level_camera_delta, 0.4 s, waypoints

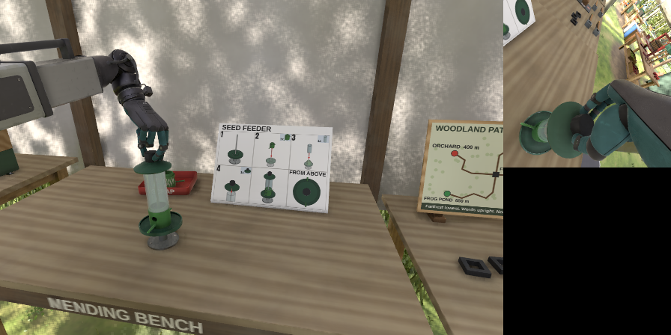R -260 238 708, -16 98 -7, 88 11 -46, 30, tips 16 22 122, 24 68 123, 6 66 122, -8 28 65, -17 31 56. Base. Camera 507, 0 36 93, 100 1 0

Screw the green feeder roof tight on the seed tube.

R499500503500408500514t500495500i500509500m500509501r500501506l499500506
